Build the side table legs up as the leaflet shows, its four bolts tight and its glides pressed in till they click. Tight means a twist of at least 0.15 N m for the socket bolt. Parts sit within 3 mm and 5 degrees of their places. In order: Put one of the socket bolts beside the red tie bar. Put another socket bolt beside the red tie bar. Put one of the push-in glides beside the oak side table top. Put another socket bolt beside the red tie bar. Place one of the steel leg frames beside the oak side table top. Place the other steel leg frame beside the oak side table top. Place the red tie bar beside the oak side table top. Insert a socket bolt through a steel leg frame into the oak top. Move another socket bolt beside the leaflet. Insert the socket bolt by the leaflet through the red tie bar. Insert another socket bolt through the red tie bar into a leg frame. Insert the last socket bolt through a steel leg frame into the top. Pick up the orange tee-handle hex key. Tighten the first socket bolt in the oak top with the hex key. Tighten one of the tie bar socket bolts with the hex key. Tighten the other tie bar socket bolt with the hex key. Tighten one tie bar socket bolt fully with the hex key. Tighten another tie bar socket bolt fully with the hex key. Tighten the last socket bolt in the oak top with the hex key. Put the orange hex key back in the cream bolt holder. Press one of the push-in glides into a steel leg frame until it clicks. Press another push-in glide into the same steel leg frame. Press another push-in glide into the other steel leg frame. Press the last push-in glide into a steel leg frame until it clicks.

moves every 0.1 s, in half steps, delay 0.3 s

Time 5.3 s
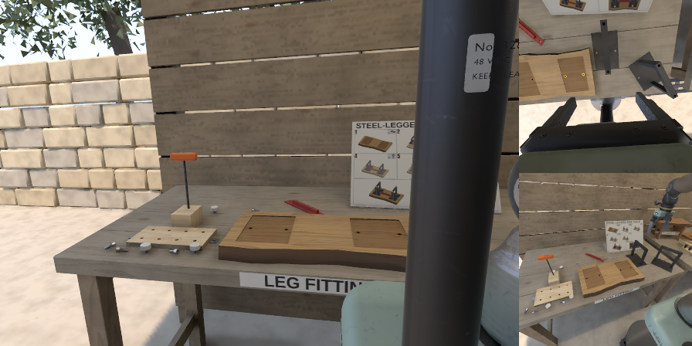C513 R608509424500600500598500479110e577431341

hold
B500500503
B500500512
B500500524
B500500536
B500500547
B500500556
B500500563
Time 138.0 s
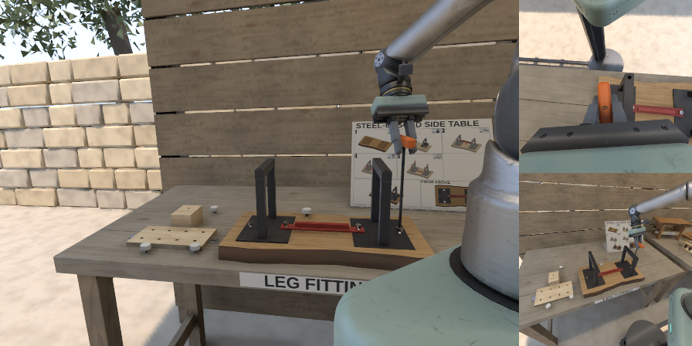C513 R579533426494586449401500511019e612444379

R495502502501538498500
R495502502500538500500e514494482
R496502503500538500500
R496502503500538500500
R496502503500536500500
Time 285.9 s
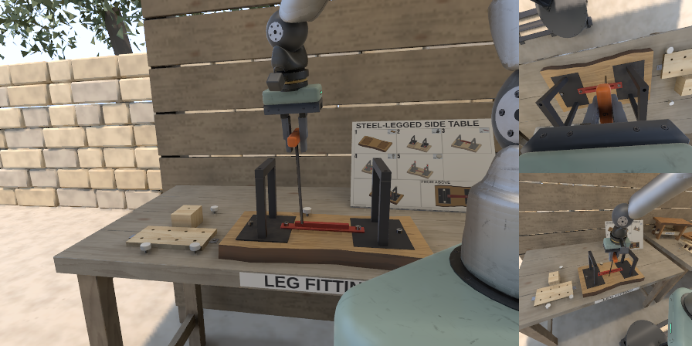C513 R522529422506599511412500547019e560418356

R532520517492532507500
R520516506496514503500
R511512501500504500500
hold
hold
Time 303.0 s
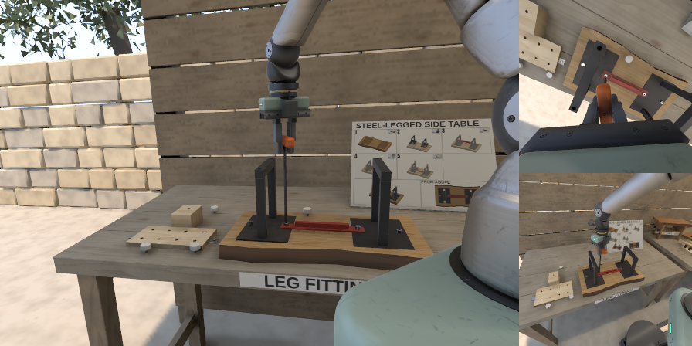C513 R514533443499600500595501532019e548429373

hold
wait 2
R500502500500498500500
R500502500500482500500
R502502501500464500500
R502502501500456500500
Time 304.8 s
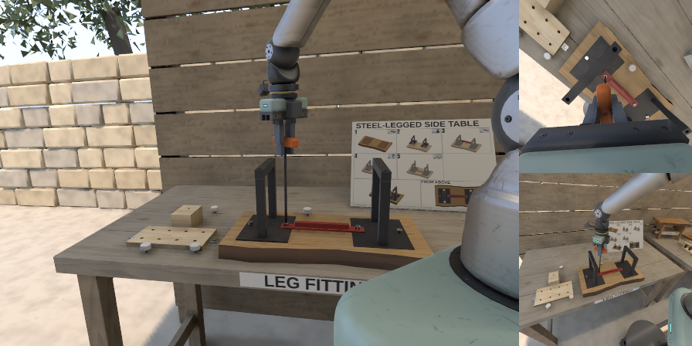C513 R514533443499600500586500552019e549429373

R500500500
hold
hold
hold
R499502502
R497504501
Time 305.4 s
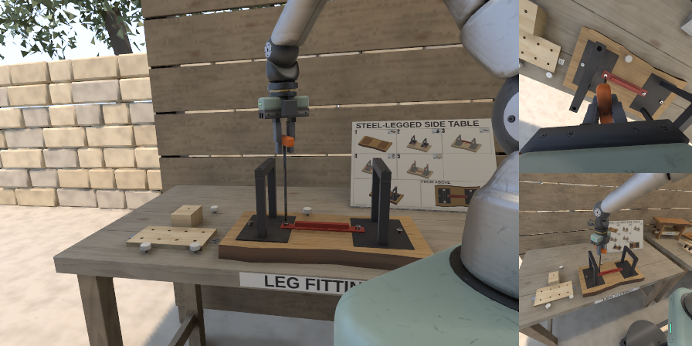C513 R513533443500600500595500532019e547429373

R497508501
R498508499
R500506500
hold
hold
hold
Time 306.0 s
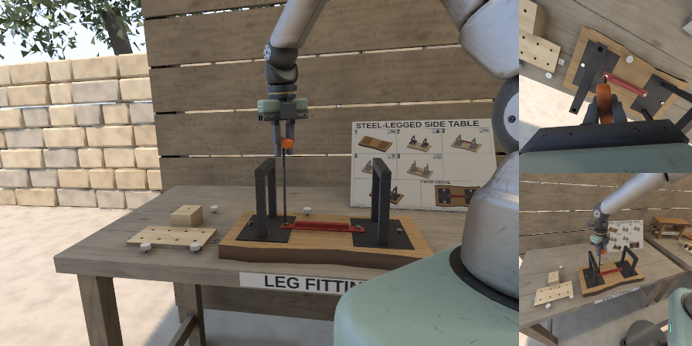C513 R513534443500600500595500532019e547429374

R500502500502498501500
R500502500502482501500
R500504500500464500500e516502508
R502504501500456500500
R504504502500458500500
R502506501500474500500
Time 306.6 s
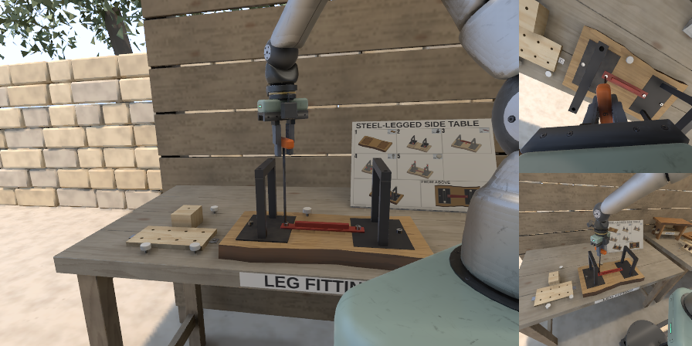C513 R513534443500600500591500541019e549429374

R502508501500490500500
hold
hold
R500500500
R500494500501506498500
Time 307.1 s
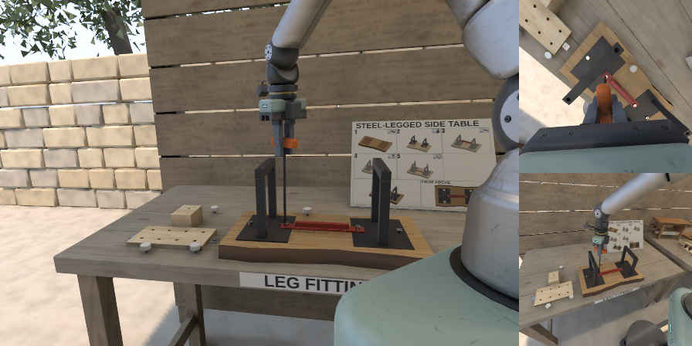C513 R513534443499600500578501562019e551430375

R498492499501540498500
R496494498500568500500
R498498499500548500500
R500498500500516500500
hold
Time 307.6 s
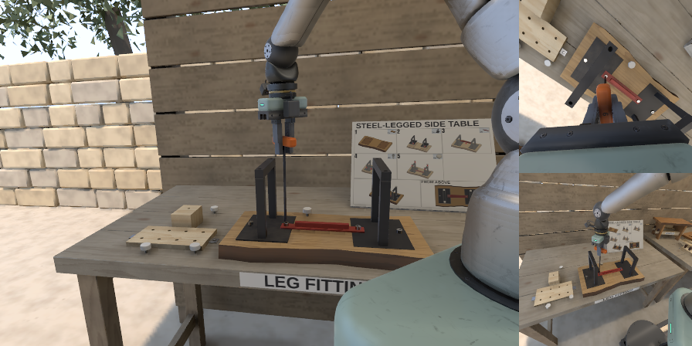C513 R513533443500600500592500538019e549429374

hold
R502502501
R503504499
R503508499
R503508499500494500500
R502504501500468500500
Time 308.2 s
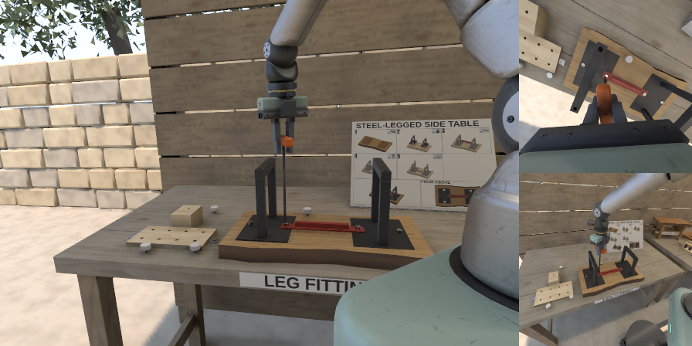C513 R513533443500600500595500532019e548429373

R502502501500438500500
R502504501500426500500
R504504502500424500500
R504504502500422500500
R504504502500422500500
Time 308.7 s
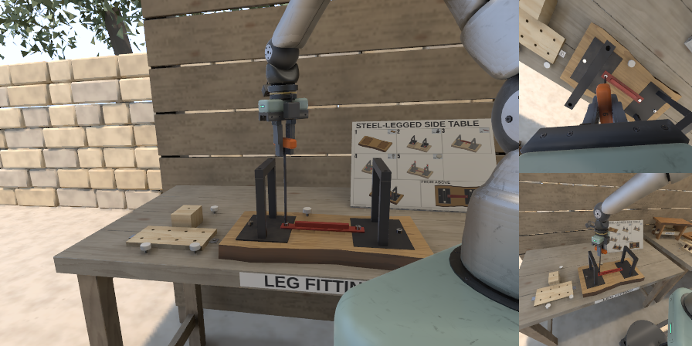C513 R514534443500600500580500560019e551429375

R504504502501424498500
R504504502501430498500
R502506501501456498500
R502508501501484498500
hold
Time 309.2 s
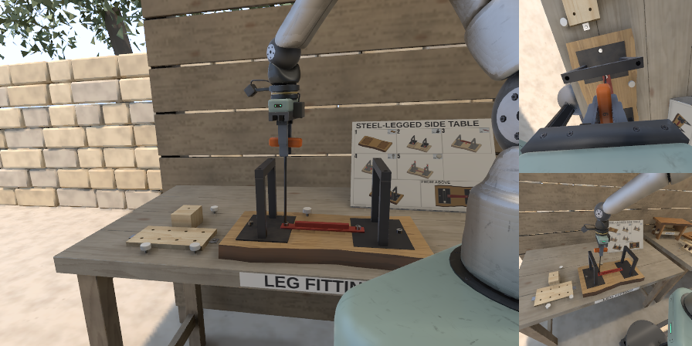C513 R514534444499600500519500598019e556430378

hold
R502506501
R503504499501496498500
R502502501501476498500
R502502501501454498500
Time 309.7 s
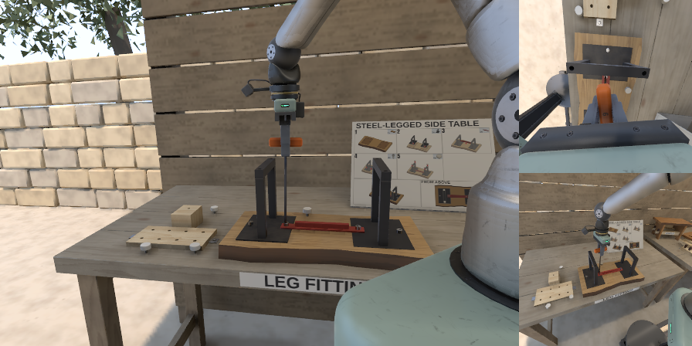C513 R514534444499600500506500600019e557430378

R502502501501442498500
R502502501501440498500
R502504501501442498500
R500504500498442499500
R500504500498440499500
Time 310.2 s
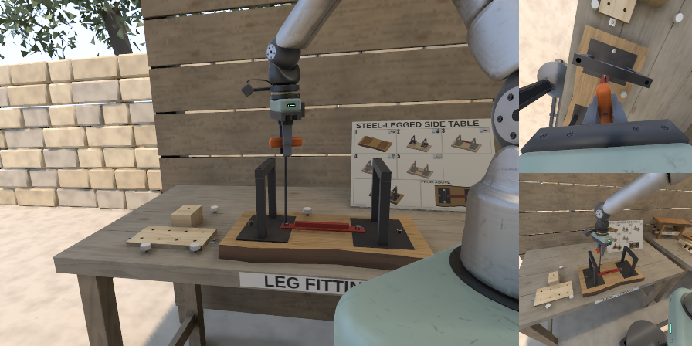C513 R514534444499600500470499595019e559431379

R501504498498440499500
R501504498501440498500
R503504499498446499500
R502506501498468499500
R501508498
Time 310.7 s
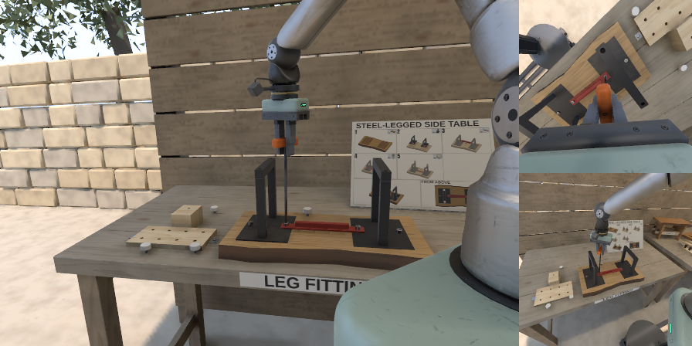C513 R514534444499600501423499564019e563432381

R501508498499498497500
hold
hold
hold
R501508498499468497500
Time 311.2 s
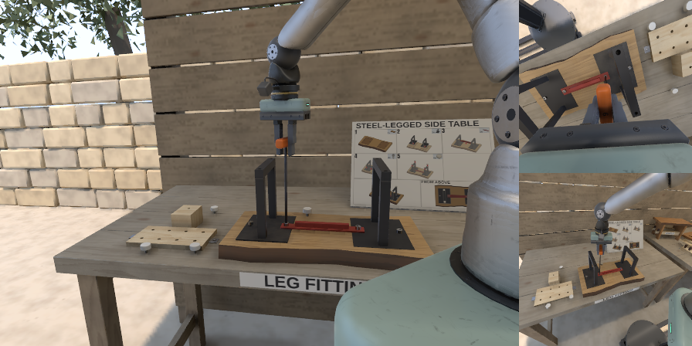C513 R514534444499600500411499546019e565433382

R501506498499436497500
R503506499498428499500
R503506499498426499500
R500506500499424497500
R501504498499430497500
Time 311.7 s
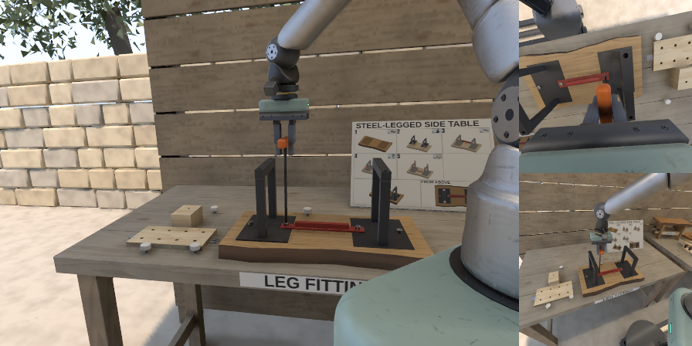C513 R514534444499600501401499516019e568434384

R501504498498458499500
hold
hold
R501502498
R501498498
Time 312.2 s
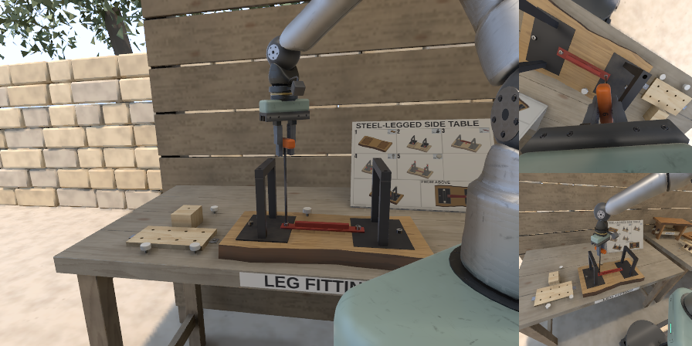C513 R514535444499600501408499462019e571436386

R501492498
R500482496
R498474490503498499500
R495472479508498498500
R490478459514498496500
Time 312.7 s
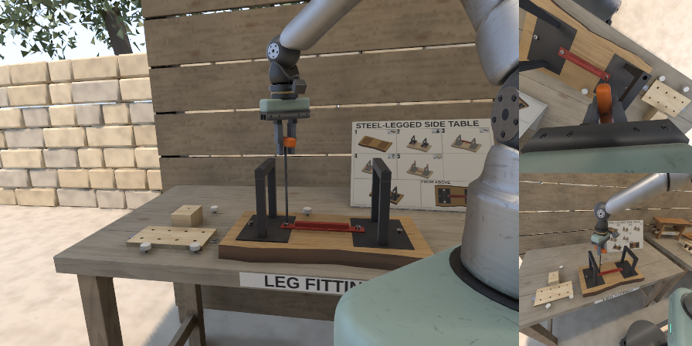C513 R514533444500600500407500462019e571435385

R485486440519498494500
R482492420524498493500
R478498409529496493500
R477504406530492491500
R477510406531488489500
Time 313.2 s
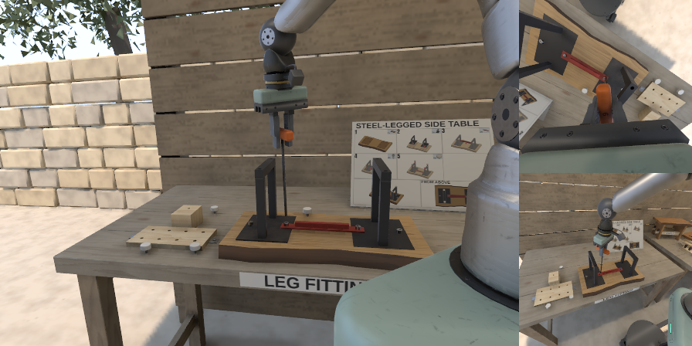C513 R511528430504599515409510461019e567424370

R476520413534482484500
R475530416535478478500e454498480
R472542421536472471500
R472548426538466468500
R468550428538464466500
